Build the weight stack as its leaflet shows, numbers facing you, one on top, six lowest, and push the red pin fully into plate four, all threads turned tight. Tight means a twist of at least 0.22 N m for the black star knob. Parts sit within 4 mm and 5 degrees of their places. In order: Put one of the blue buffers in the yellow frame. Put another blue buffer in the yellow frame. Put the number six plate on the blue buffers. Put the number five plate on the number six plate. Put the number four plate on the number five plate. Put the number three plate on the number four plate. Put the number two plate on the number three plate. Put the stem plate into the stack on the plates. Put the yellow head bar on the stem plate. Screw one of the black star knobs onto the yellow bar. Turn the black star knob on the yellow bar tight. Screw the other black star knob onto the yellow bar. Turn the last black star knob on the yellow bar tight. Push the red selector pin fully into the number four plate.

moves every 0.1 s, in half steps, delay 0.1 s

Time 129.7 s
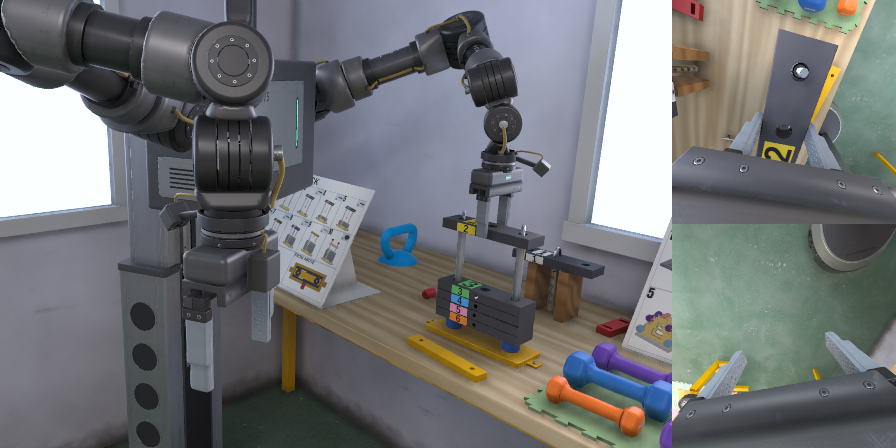C514 R475573399500600500537500593110e417488404 L581577545500600500424500435056e572482601

L496562500496502502500e516548497
L496568502494500506500e516552499
L498568502494498508500e516556505
L496558500494498506500e512548503
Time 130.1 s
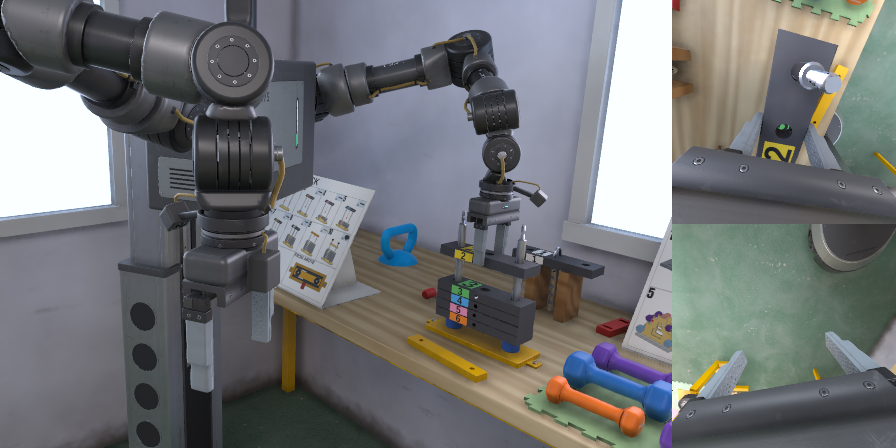C514 R475574399500600500537500593110e417488404 L581592545497600497424496435056e575491600

L496544500e508538500
L496526500e504524494
L496512502500500500500e502512496
L498500500e500502496
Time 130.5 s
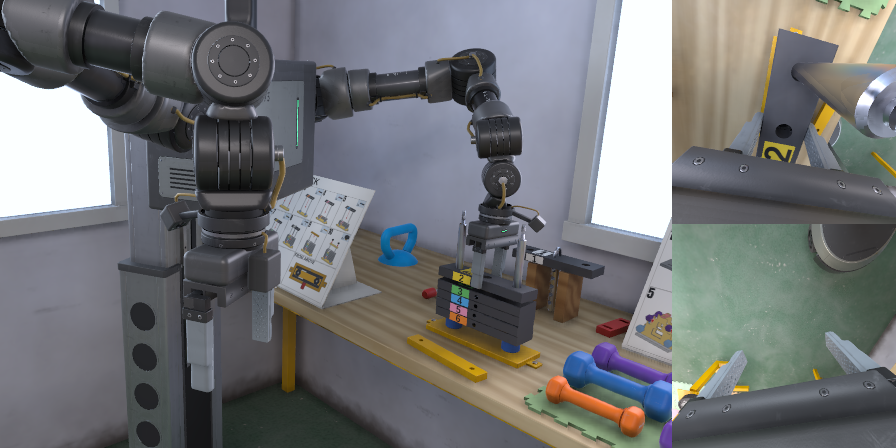C514 R475574399500600500537500593110e417488404 L581603545495600496424494435056e577501600

L498494500e500500500
Le498494498
hold
hold
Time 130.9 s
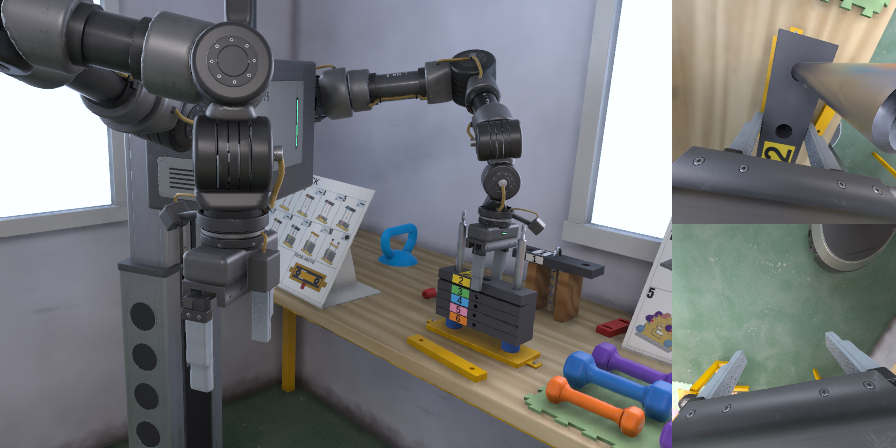C514 R475574399500600500537500593110e417488404 L581604545495600496424494435056e577502600

hold
L498500500498500500516
hold
hold
hold
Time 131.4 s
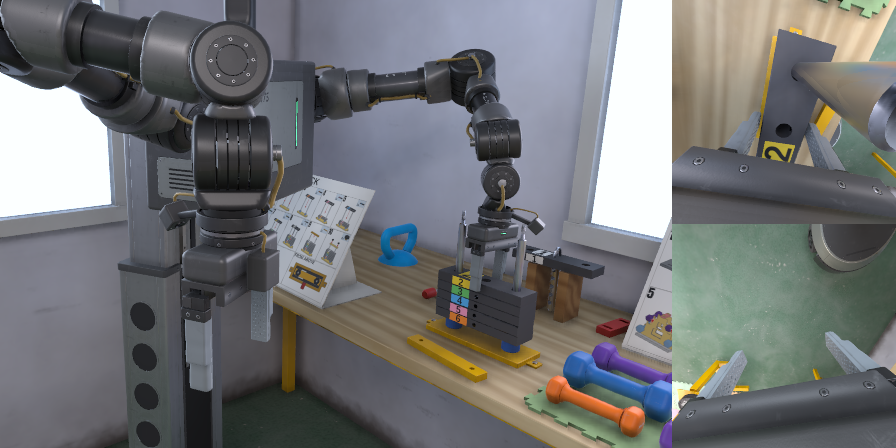C514 R475573399500600500537500593110e417488404 L580604545495600496424494435071e577502600

L500500502
L498490502
L498472502
L498446502502500500500
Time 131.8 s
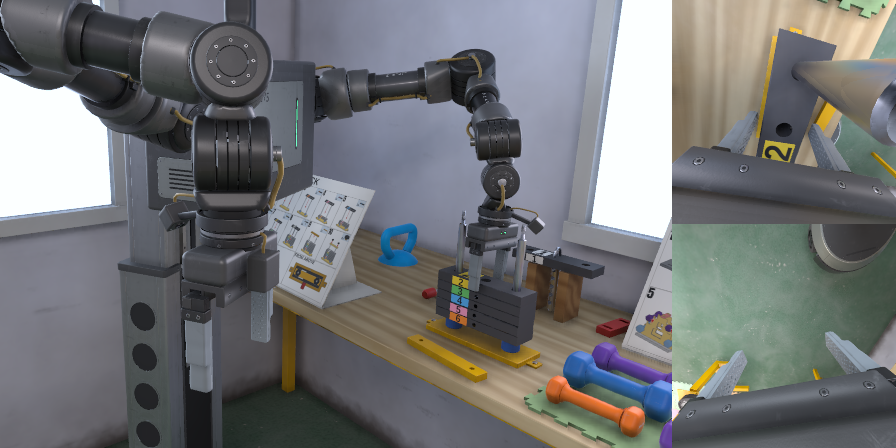C514 R475574399500600500537500593110e417488404 L580603545495600495424493435072e577501601

L502426504504500498500e486438501
L515422513506500494500e484434505
L530432526507500492500
L553462547
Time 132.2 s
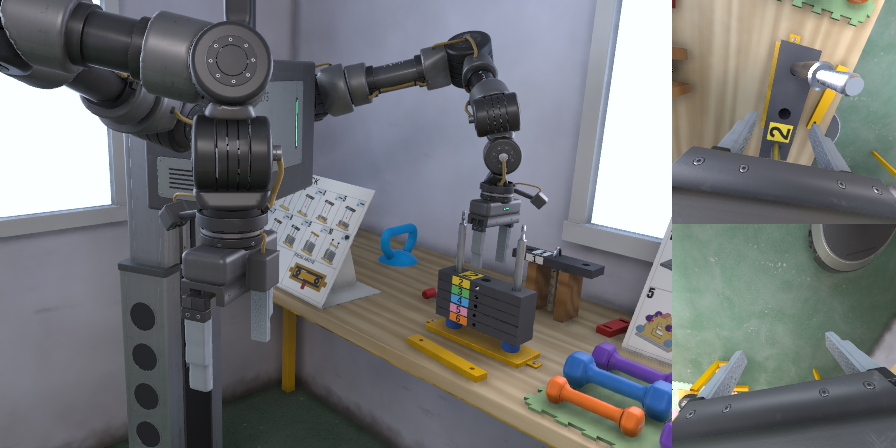C514 R475573399500600500537500593110e417488404 L582590546498600497424496435072e575490602

L574490566504500498503
L587508577
L589512579500500500500e509528550
L587512577e509532546
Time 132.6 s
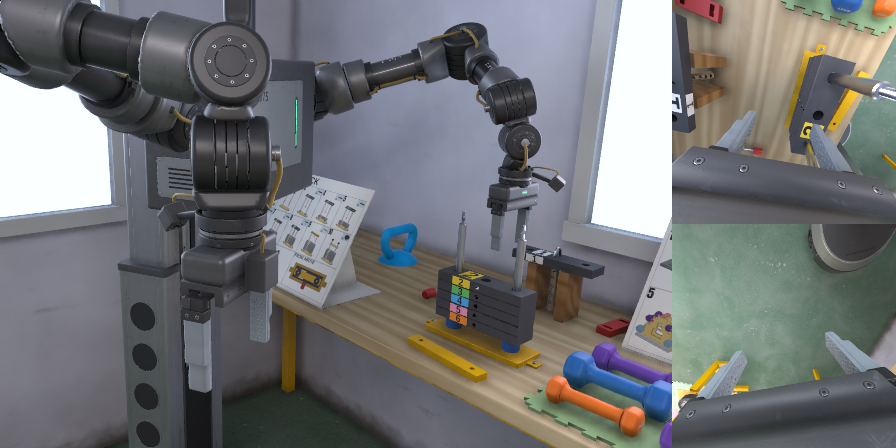C514 R475574399500600500537500593110e417488404 L596585558500600500424500435075e575488609

L587510577e508536538
L583510573e507532524
L574510566500500500503e505522512
L564508556e504518502
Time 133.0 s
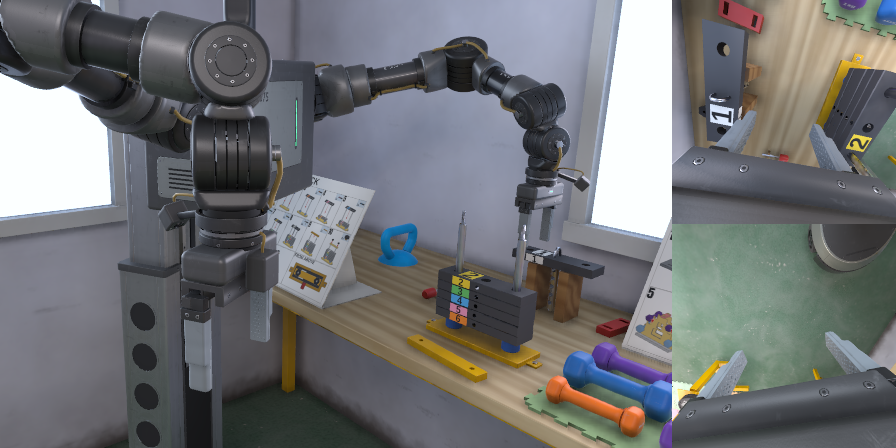C514 R475573399500600500537500593110e417488404 L614588574500600500424499435075e577495617

L555504547e504524502
L544504539
L536504532
L528504524
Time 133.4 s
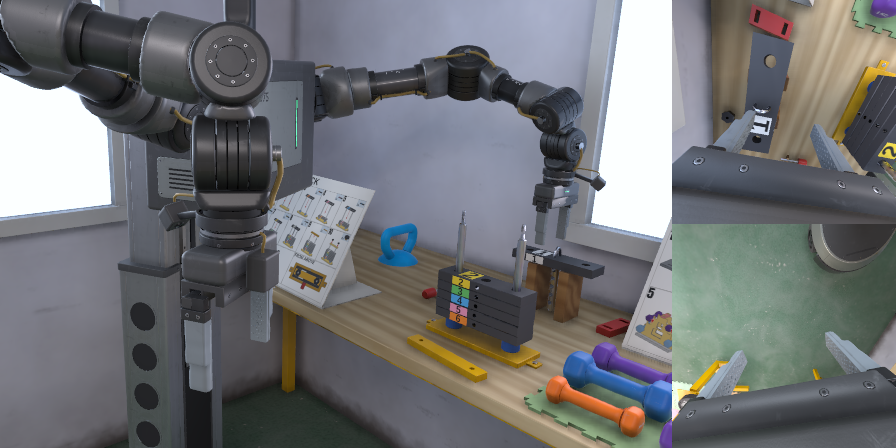C514 R475574399500600500537500593110e417488404 L626589584499600500424499435078e577500617

L521502519
L517502513
L513502509
L508500506
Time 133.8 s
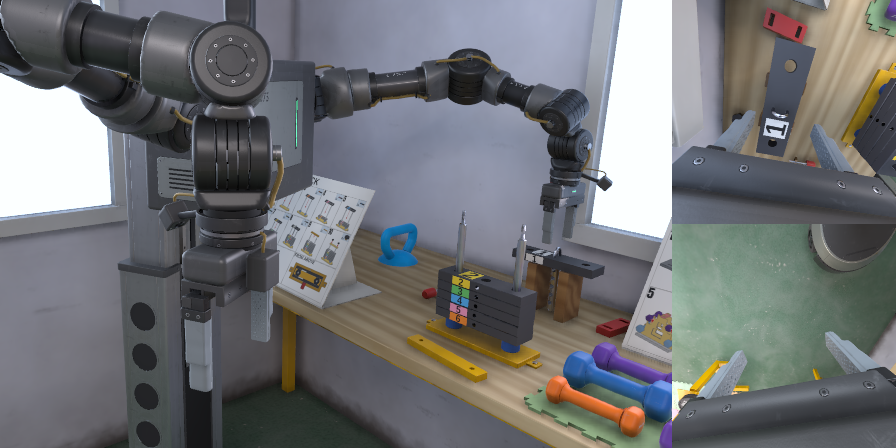C514 R475573399500600500537500593110e417488404 L631590588499600500424499435078e578501615

L504500504
hold
L500500502
hold
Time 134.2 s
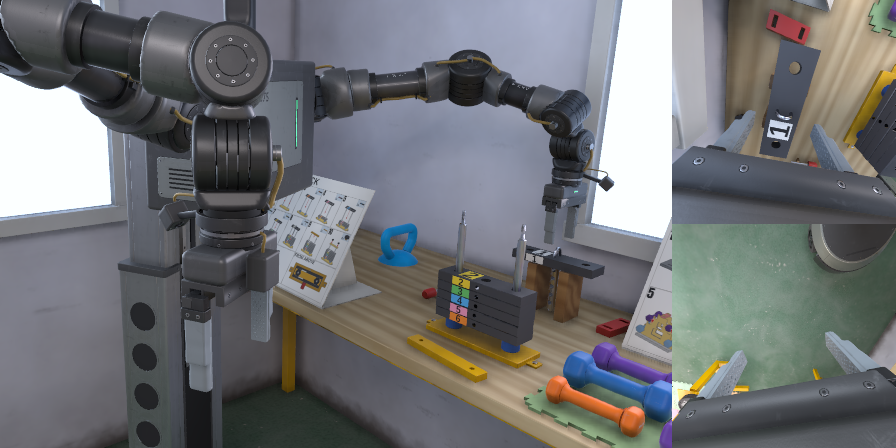C514 R475573399500600500537500593110e417488404 L632590589500600500424500435078e578502614

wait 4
L502502500
hold
hold
hold
L500506498
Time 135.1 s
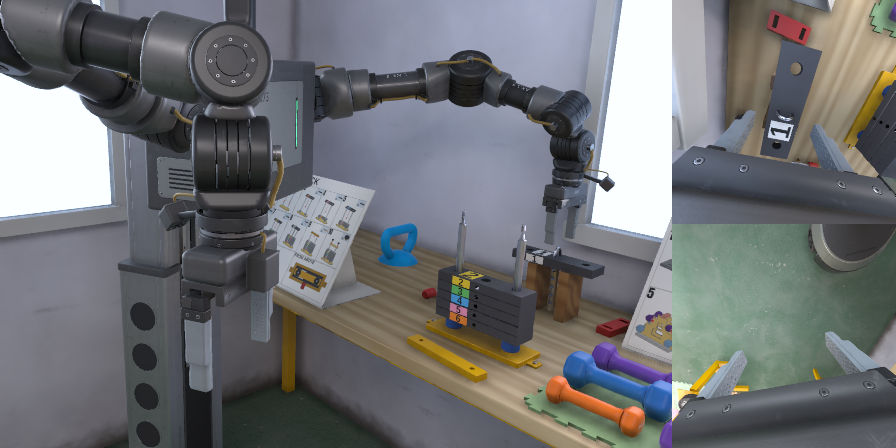C514 R475573399500600500537500593110e417488404 L633590589500600500424500435078e578502614

L500516498
L500532498500500498500
L500542498e504538504
L500546500
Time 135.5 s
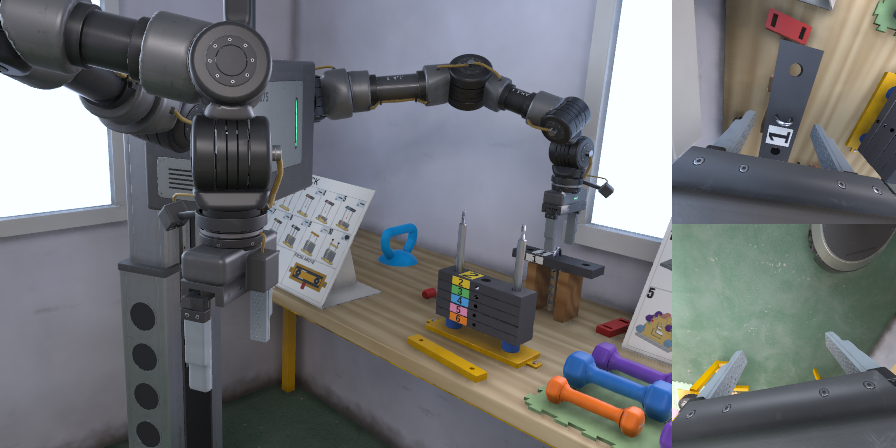C514 R475573399500600500537500593110e417488404 L633595589500600500424500435078e578504614

L500544500
L500532500
L500520500500500500460
L500510500500500500460
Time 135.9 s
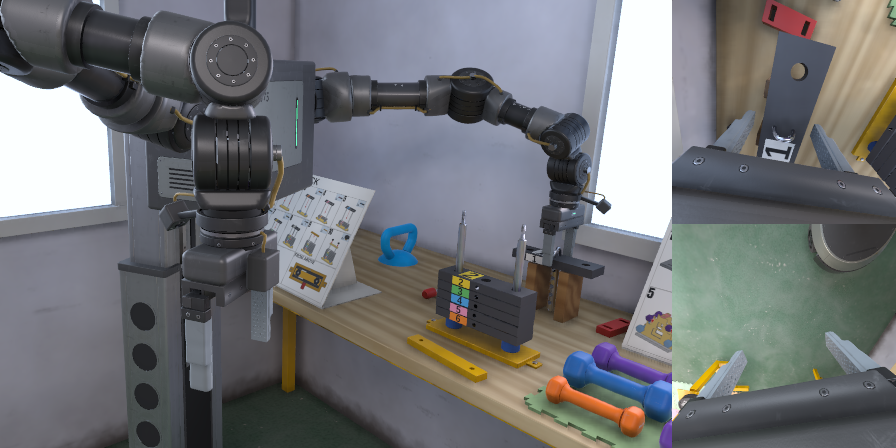C514 R475573399500600500537500593110e417488404 L633603589500600500424500435078e579512614

L498506500500500500460
L500502500500500500460
L500500500500500500460
L500500500500500500490
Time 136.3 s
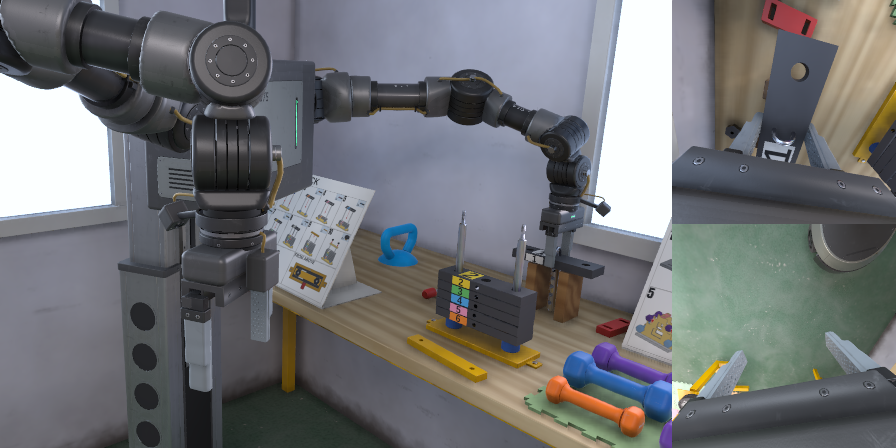C514 R475573399500600500537500593110e417488404 L633604589500600500424500435056e579513613

L500498500500500500490
L500494500500500500490
L500486500
L500470500
L500452500
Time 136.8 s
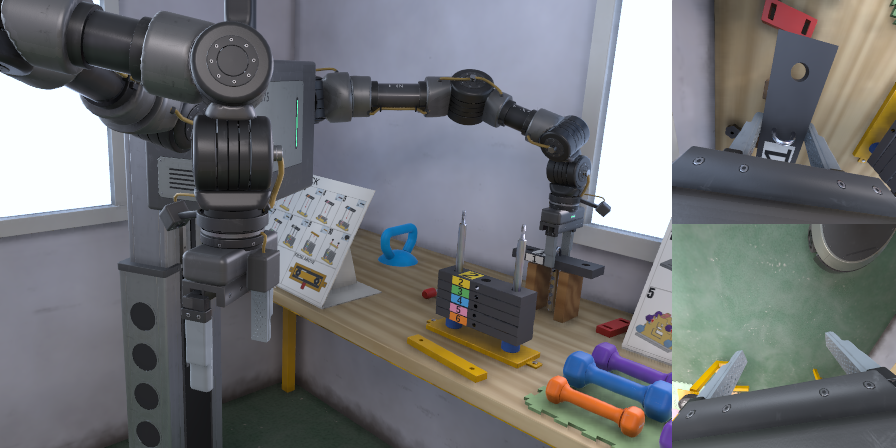C514 R475574399500600500537500593110e417488404 L633604589500600500424500435056e579512614

L498428498
L496406498
L496396498
L498400500
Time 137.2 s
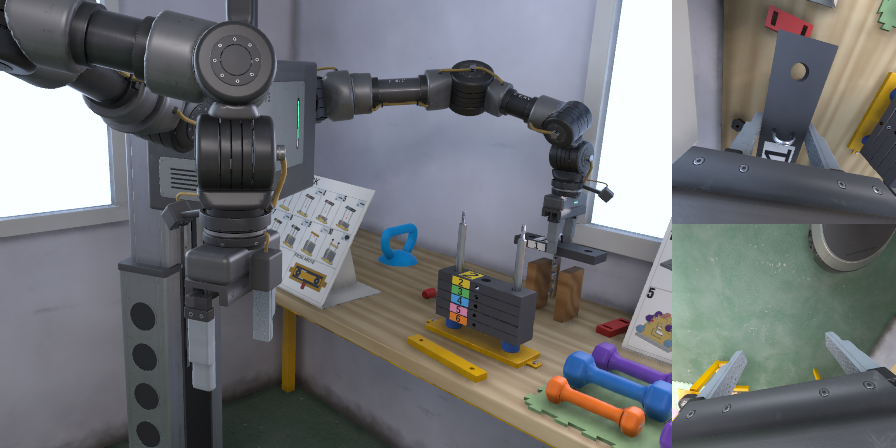C514 R476573399499600500537500593110e417488404 L633594589500600500424500435056e579506615

L498410500
L498418500
L496430498
L496444498
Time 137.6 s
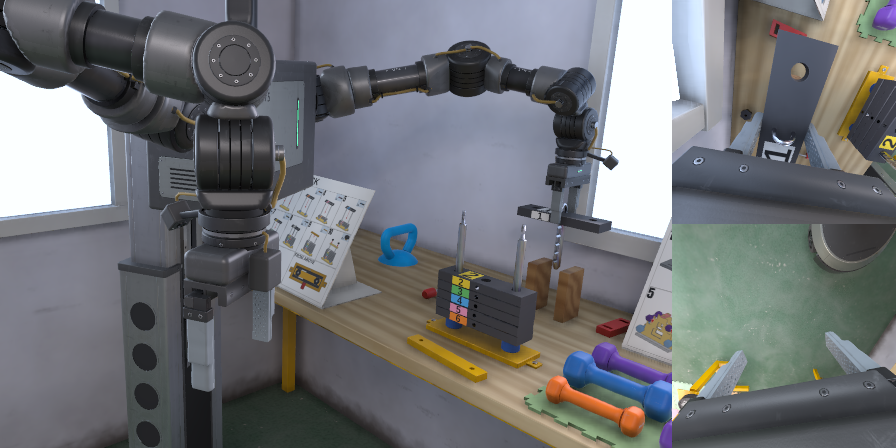C514 R476573399499600500537500593110e417488404 L633577589500600500424500435056e577495614

L496462498
L496476500
hold
hold
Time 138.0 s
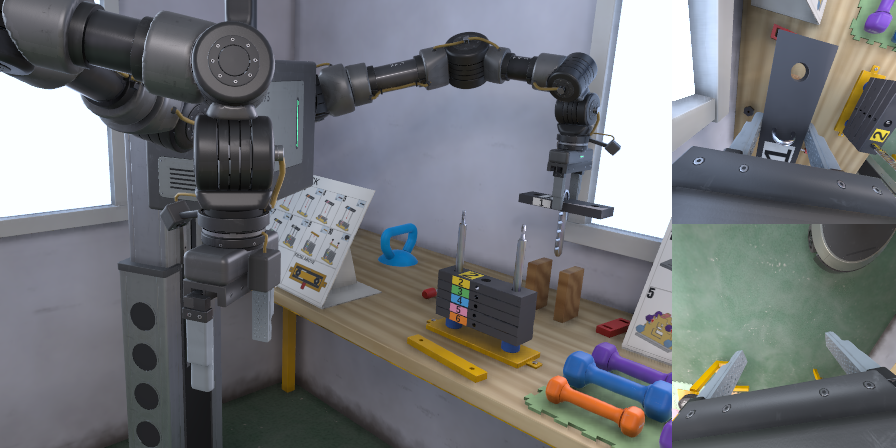C514 R475573399500600500537500593110e417488404 L633571589500600500424500435056e576492613

hold
hold
hold
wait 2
L492484498
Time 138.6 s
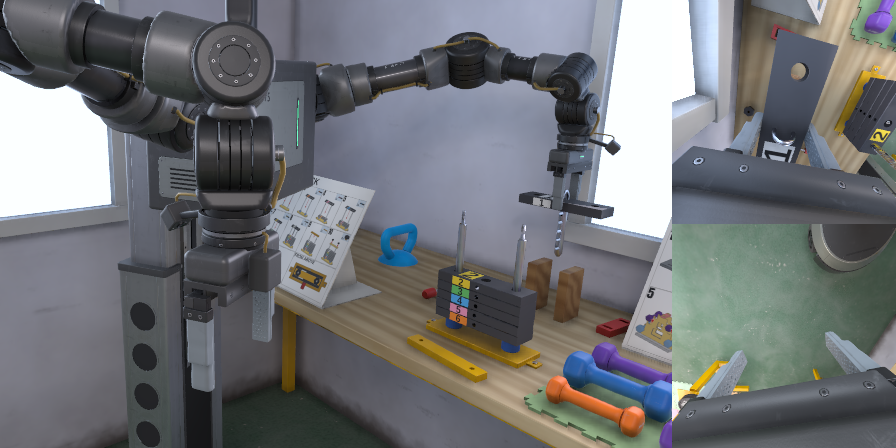C514 R476573399500600500537500593110e417488404 L633571589500600500424500435056e576492613

hold
hold
hold
hold
L488480493
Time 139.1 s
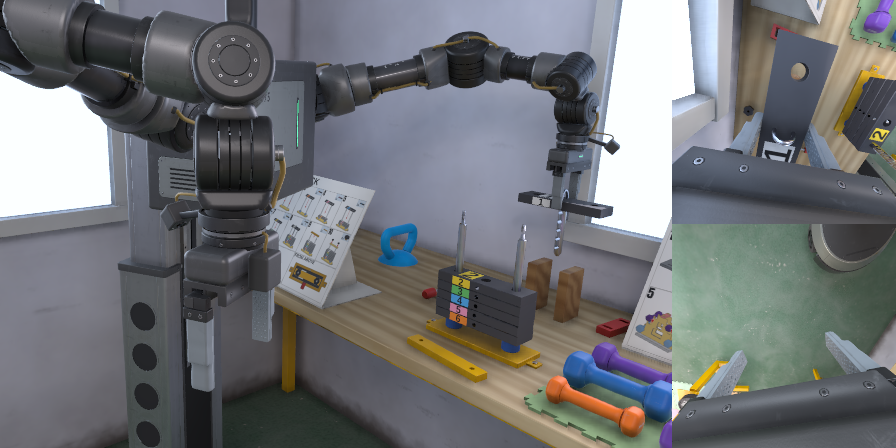C514 R476573399500600500537500593110e417488404 L632570589500600500424500435056e576492614

L477472483
L460456468e489464511
L445446455e483450511
L430438442e478438505
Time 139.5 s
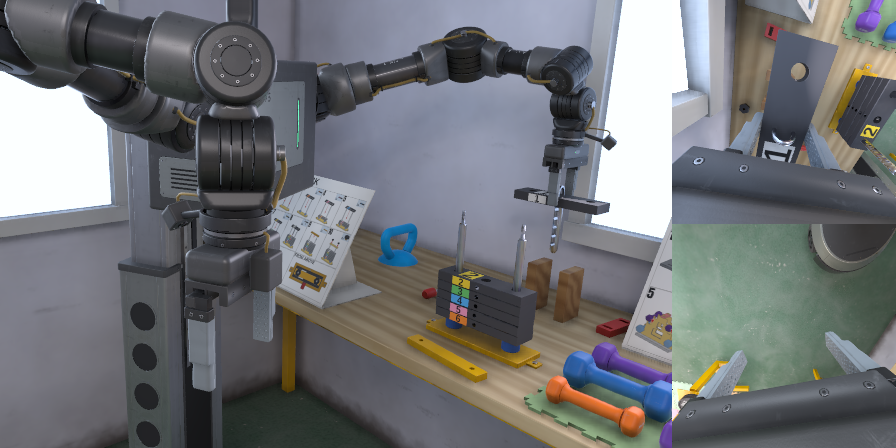C514 R476573399499600500537500593110e417488404 L628566584500600500424500435056e575489616

L422438437e478442501
L420446435e476442493
L422456437e477450487
L422466439e483462483
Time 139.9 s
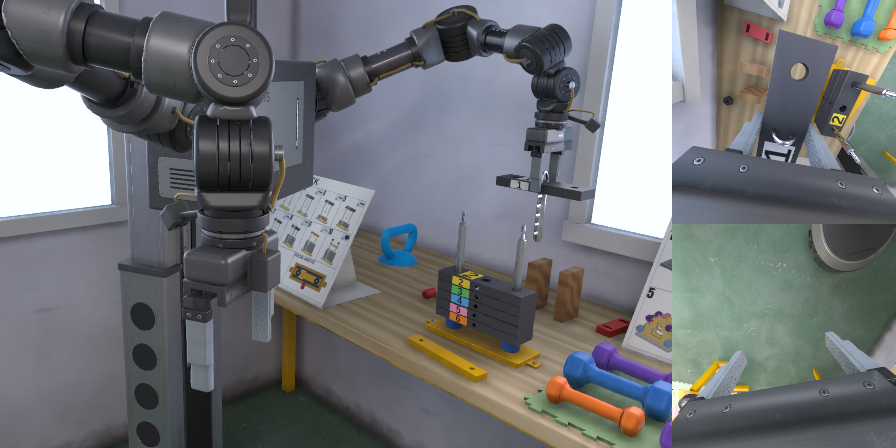C514 R475574399500600500537500593110e417488404 L612557571501600500424500435056e570477617

L424474437500500502500e489476479
L428482440e495486476
L430490440e490482471
L432498442e488478467
